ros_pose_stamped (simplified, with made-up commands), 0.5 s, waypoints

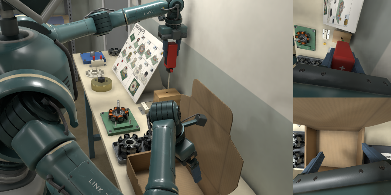R 417 -178 148, 36 10 -93, 26 -97 0, 110. L 604 356 261, 0 2 -100, 100 -2 0, 42. Base. Camera 95 -741 720, 30 82 -49, 94 -33 3
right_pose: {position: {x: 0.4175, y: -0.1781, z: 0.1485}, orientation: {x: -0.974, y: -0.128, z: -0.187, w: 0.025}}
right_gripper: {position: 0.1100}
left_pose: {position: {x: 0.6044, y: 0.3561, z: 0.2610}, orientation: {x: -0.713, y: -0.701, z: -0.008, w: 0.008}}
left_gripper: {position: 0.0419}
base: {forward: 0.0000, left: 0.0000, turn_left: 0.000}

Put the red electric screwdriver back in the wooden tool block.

right_pose: {position: {x: 0.4170, y: -0.1781, z: 0.1486}, orientation: {x: -0.974, y: -0.128, z: -0.187, w: 0.025}}
left_pose: {position: {x: 0.6024, y: 0.3576, z: 0.2500}, orientation: {x: -0.711, y: -0.703, z: -0.007, w: 0.006}}
left_gripper: {position: 0.0311}
base: {forward: 0.0000, left: -0.0001, turn_left: 0.000}
